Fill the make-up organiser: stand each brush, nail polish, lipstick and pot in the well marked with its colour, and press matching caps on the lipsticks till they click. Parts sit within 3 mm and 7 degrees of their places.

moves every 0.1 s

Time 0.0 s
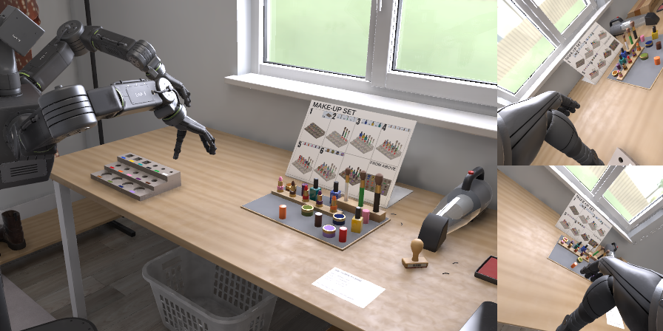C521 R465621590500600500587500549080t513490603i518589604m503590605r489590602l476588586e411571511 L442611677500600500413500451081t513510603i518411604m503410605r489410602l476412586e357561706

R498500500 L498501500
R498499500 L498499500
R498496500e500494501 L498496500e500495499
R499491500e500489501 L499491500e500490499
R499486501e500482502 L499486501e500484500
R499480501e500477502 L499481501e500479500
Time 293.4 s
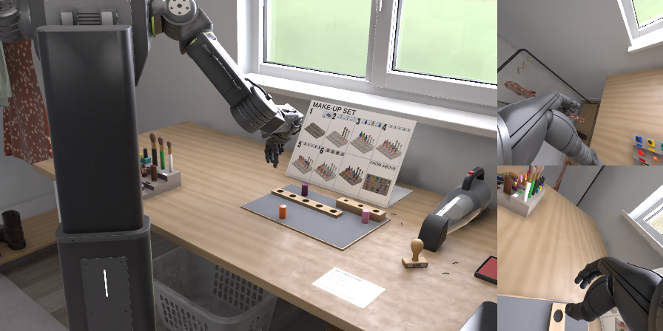C521 R526656662499600500471500596033t513516605i520562605m505562605r492534556l482533550e504587574 L382539710500600500512500401081t513510603i518411604m503410605r489410602l476412586e319488639

R563530496500511499500
R557530496500509499500
R546528496500507499500
R534524495
R519516496
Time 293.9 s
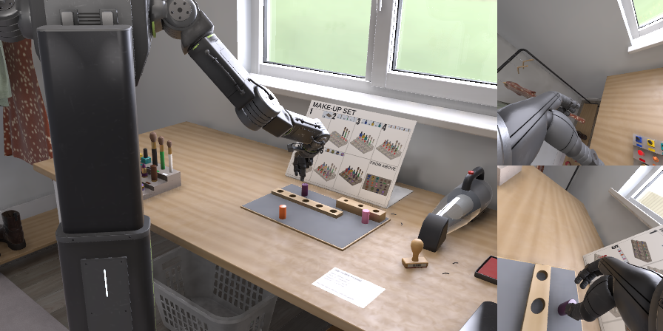C521 R548667661499600500483500599033t513516605i520562605m505562605r492534556l482533550e507590588 L382539710500600500512500401081t513510603i518411604m503410605r489410602l476412586e319488639

hold
hold
hold
hold
hold
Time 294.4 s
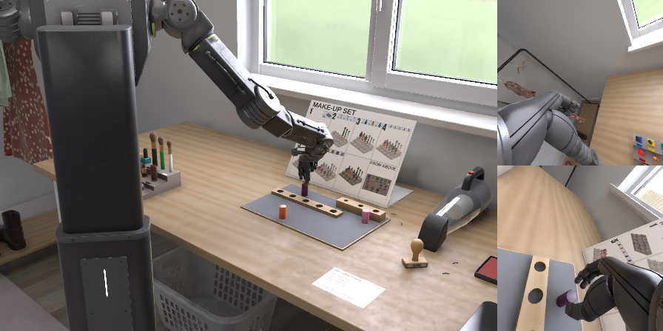C521 R551669660499600500483500599033t513516605i520562605m505562605r492534556l482533550e507590592 L382539710500600500512500401081t513510603i518411604m503410605r489410602l476412586e319488639

R498503499
R498508500501501499500
R498514500
R497518499
R496514498
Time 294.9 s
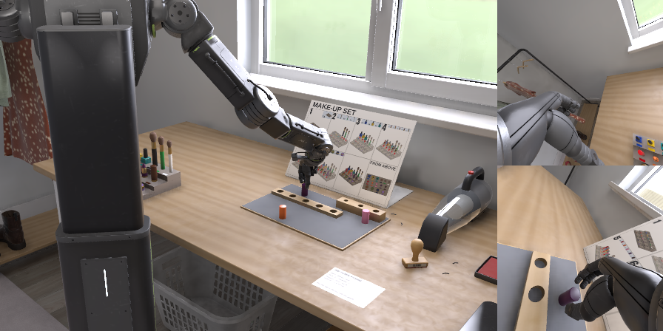C521 R551674661500600500484499599033t513516605i520562605m505562605r492534556l482533550e506591595 L382539710500600500512500401081t513510603i518411604m503410605r489410602l476412586e319488639

R496508498
hold
hold
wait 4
R496497498
hold
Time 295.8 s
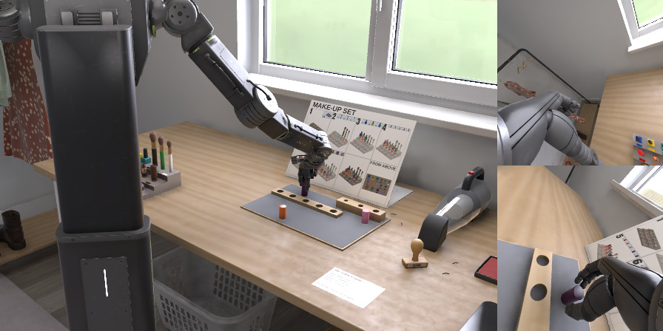C521 R551676661500600500484500599033t513516605i520562605m505562605r492534556l482533550e506592598 L382539710500600500512500401081t513510603i518411604m503410605r489410602l476412586e319488639

R496497498
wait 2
Rt500504500i500497500m500497500
R497499498t500506500i500495500m500495500
Rt500506500m500495500
Rt500506500i500495500m500495500
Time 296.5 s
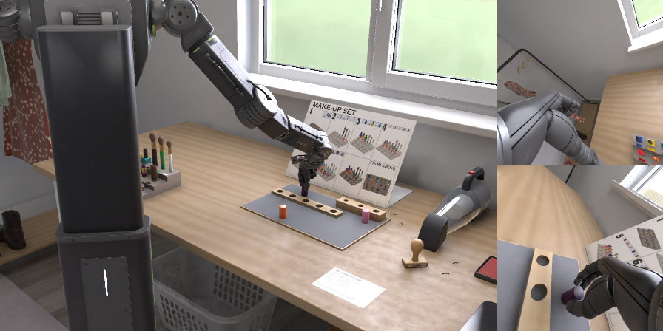C521 R551676661500600500484500599024t513521605i520558605m505558605r492534556l482533550e506592598 L382539710500600500512500401081t513510603i518411604m503410605r489410602l476412586e319488639

R496498498t500505500i500495500m500495500
Rt499505500i500495500m500495500
Rt499501500i500497500m500494500
Rt500504498i500499499m500499499
Rt501510497i499497499m500498498r500500498l500500499
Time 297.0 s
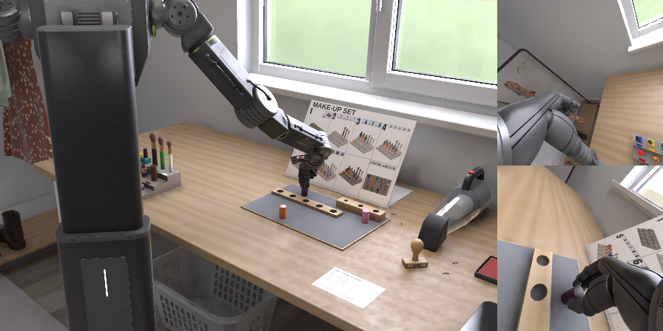C521 R551676661500600500484500599017t512524605i520554605m505553606r492534556l482533550e506592598 L382539710500600500512500401081t513510603i518411604m503410605r489410602l476412586e319488639

Rt501513496i499497499m500497498l500500498
Rt501509498r500500497
Rt501507498i500495499l500500498
Rr500500498l500500498
Rr500500498
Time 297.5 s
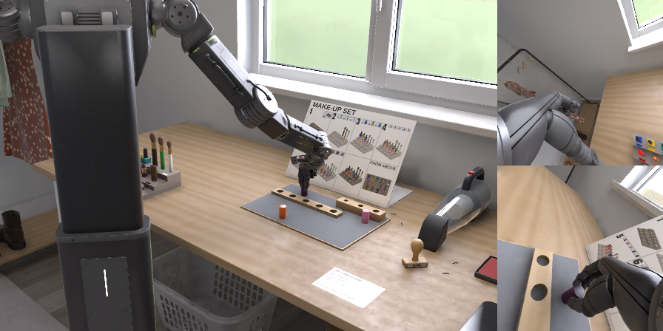C521 R551676661500600500484500599015t513526604i520554605m505553605r492534552l482533547e506592598 L382539710500600500512500401081t513510603i518411604m503410605r489410602l476412586e319488639

R497496498t501508498r500500498l500500498
R496487498r500500498
R494475499t501509498r500500498l500501498
R485462500r500501498
R474454502i499495498l500501498
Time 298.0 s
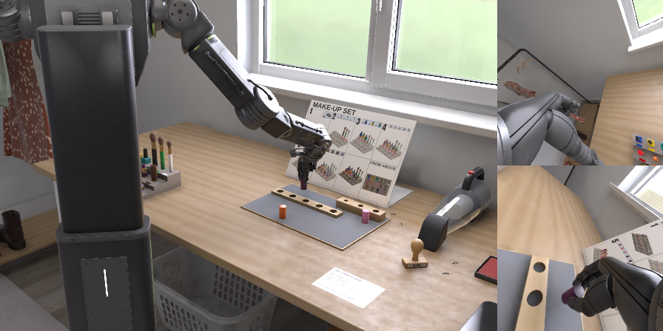C521 R550669661501600500484500599015t513526605i520555605m505553605r492534549l482534544e506591592 L382539710500600500512500401081t513510603i518411604m503410605r489410602l476412586e319488639

R458452503t501510497i499494498m500495498r500501498
R445454504
R435458505t501511497r500501499
R430463506
R427467506
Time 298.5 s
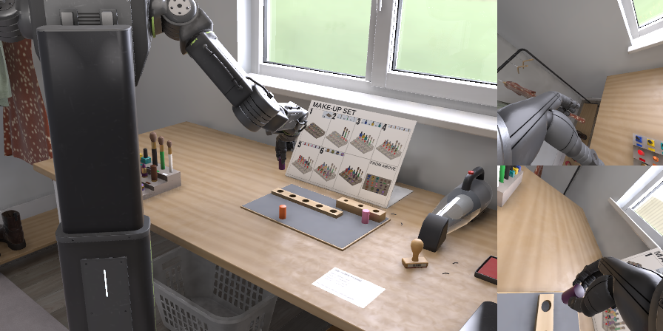C521 R529652664501600500484500599015t513526605i521554605m505553605r492535547l482535543e505586574 L382539710500600500512500401081t513510603i518411604m503410605r489410602l476412586e319488639

R426470506e486508492
R425472506e483513498
R425474507e480517503
R424476507
R424478508
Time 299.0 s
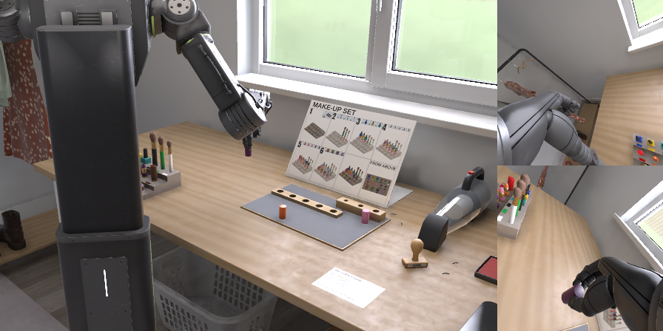C521 R504642666501600500484500599015t513526605i521554605m505553605r492536547l482535543e497590568 L382539710500600500512500401081t513510603i518411604m503410605r489410602l476412586e319488639

R424480508
R424481509
R424483509
R424484509500499501500
R423486510
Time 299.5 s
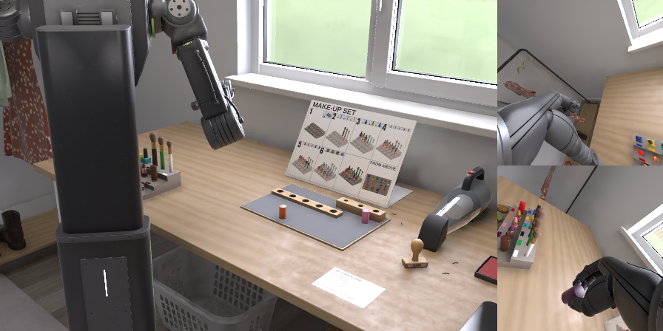C521 R475635670501600500485500599015t513526605i521554605m505553605r492536547l482535543e485599571 L382539710500600500512500401081t513510603i518411604m503410605r489410602l476412586e319488639

R423487511e470523536
R422490512e475520540
R422493513e483517545
R423497514e487515549
R423501514e485513552
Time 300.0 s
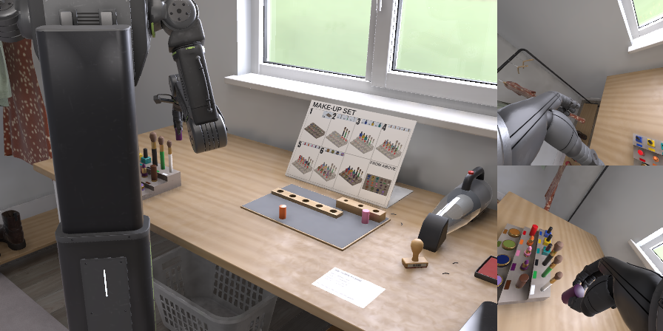C521 R442631676500600500484500599015t513526605i521554605m505553605r492536547l482535543e474606582 L382539710500600500512500401081t513510603i518411604m503410605r489410602l476412586e319488639

R424506516e486510556
R426513517e487507558
R433523518e490503557
R443533518e491501551
R459543515e499498543
